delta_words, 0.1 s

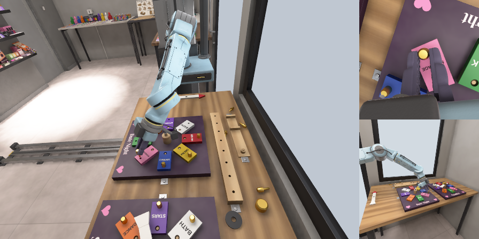R -174 415 372, -51 80 -31, -51 0 86, 12. Base. Camera 471, -6 62 78, 99 10 0

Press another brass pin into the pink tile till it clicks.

R down 3 tipaway 0 close 6 B500500500
